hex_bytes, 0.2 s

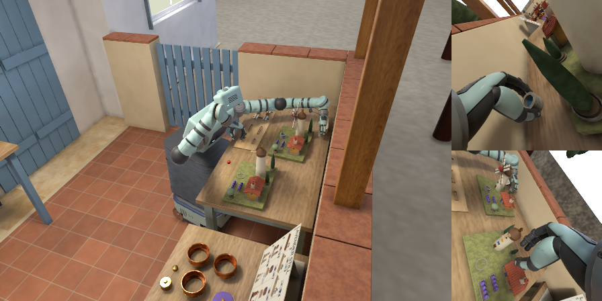R 21 929 1330, 0 100 0, 98 0 18, 23, tips 12 21 105, 20 57 105, 6 57 105. L 575 1181 1707, -1 98 -19, 4 19 98, 30, tips 13 -17 105, 20 -60 105, 6 -60 105. Base. Camera 1231, -3 60 80, 100 4 0

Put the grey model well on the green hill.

800800800800800800B69800800800800800800800800800800800800800800800CF28007F07F580080080080080C7F7800800800
